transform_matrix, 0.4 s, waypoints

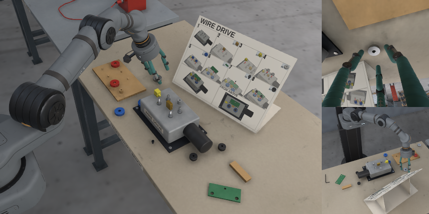R 743 316 29, 37 -1 -93, -45 87 -19, 73. Base. Camera 161 -584 877, 39 60 -70, 84 -54 2
matrix: -0.812 -0.453 0.369 0.743 -0.491 0.871 -0.013 0.316 -0.315 -0.191 -0.930 0.029; gripper: 0.073
base: 0.000 0.000 0.000

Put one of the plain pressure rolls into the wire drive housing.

matrix: -0.810 -0.453 0.373 0.746 -0.491 0.871 -0.010 0.315 -0.320 -0.192 -0.928 0.023
base: 0.000 -0.001 0.000
